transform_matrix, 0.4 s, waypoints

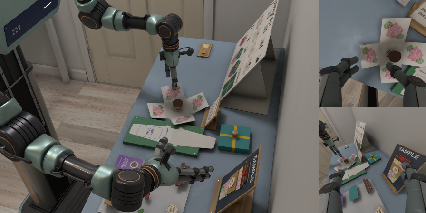R 621 -109 993, 21 88 -44, 95 -29 -13, 126, tips 0 -75 146, 12 74 147, -12 74 147. L 391 324 847, 1 -2 -100, 54 -84 2, 62, tips 0 39 146, 12 -40 147, -12 -39 147. Base. Camera 873 -691 1795, -34 63 -69, 91 42 -6
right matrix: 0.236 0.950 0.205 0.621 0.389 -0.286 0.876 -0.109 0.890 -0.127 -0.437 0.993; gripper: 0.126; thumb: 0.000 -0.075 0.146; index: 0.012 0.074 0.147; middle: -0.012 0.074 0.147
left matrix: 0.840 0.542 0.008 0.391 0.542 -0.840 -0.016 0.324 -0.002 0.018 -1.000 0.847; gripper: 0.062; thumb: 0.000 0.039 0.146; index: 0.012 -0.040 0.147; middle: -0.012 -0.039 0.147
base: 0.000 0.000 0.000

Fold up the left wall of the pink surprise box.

right matrix: 0.235 0.950 0.206 0.621 0.388 -0.286 0.876 -0.109 0.891 -0.126 -0.436 0.993
left matrix: 0.916 0.402 0.004 0.433 0.402 -0.916 0.000 0.268 0.003 0.001 -1.000 0.836; gripper: 0.051; thumb: 0.000 0.035 0.146; index: 0.012 -0.035 0.147; middle: -0.012 -0.034 0.147
